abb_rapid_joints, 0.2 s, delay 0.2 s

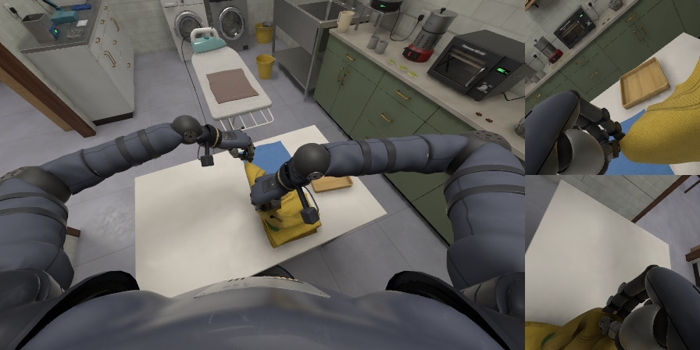R joints 76 37 -93 131 71 -59 1, 320 -17 258, 5 -12 -99, -6 99 -12, 0, tips 18 45 122, 21 60 126, 4 56 125, -13 51 122, -28 53 109. L joints 61 46 -74 108 79 -42 -13, 499 57 258, 7 -19 -98, -38 90 -20, 0, tips 14 -50 121, 24 -57 126, 4 -52 124, -13 -49 122, -28 -50 109. Torso joints 845. Base. Head 0 57. Camera 120 0 743, 54 0 -84, 0 -100 0
T_ROB_R: MoveAbsJ [75.6,36.8,-92.8,131.2,70.5,-59.3,1.4], vmax, fine, tool0;
T_ROB_R: g_MoveTo 0.0;
T_ROB_R: Set_thumb [17.9,44.9,122.2];
T_ROB_R: Set_index [20.5,59.8,126.2];
T_ROB_R: Set_middle [3.8,55.9,124.7];
T_ROB_R: Set_ring [-12.9,51.1,122.0];
T_ROB_R: Set_little [-27.9,53.3,109.4];
T_ROB_L: MoveAbsJ [61.0,46.3,-74.5,108.1,79.3,-42.5,-12.5], vmax, fine, tool0;
T_ROB_L: g_MoveTo 0.0;
T_ROB_L: Set_thumb [14.1,-49.5,120.7];
T_ROB_L: Set_index [24.2,-56.5,126.0];
T_ROB_L: Set_middle [4.0,-51.7,124.1];
T_ROB_L: Set_ring [-13.0,-48.8,122.0];
T_ROB_L: Set_little [-27.6,-50.5,109.4];
Set_torso [845.1];
Set_base [0.0,0.0,0.0];
Set_head [0.0,57.2];

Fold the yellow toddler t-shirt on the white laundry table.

T_ROB_R: MoveAbsJ [76.3,34.3,-92.2,130.0,71.6,-60.1,1.7], vmax, fine, tool0;
T_ROB_R: g_MoveTo 0.4;
T_ROB_R: Set_thumb [18.9,67.0,111.0];
T_ROB_R: Set_index [19.8,41.0,118.9];
T_ROB_R: Set_middle [4.4,48.7,121.2];
T_ROB_R: Set_ring [-12.9,51.4,122.0];
T_ROB_R: Set_little [-27.7,54.2,109.4];
T_ROB_L: MoveAbsJ [62.3,48.2,-75.2,108.6,81.4,-41.8,-14.2], vmax, fine, tool0;
T_ROB_L: g_MoveTo 0.3;
T_ROB_L: Set_thumb [18.5,-67.6,111.1];
T_ROB_L: Set_index [20.0,-38.6,118.3];
T_ROB_L: Set_middle [4.1,-47.0,121.5];
T_ROB_L: Set_ring [-13.0,-49.2,122.1];
T_ROB_L: Set_little [-27.6,-50.4,109.4];
Set_head [-0.1,57.2];
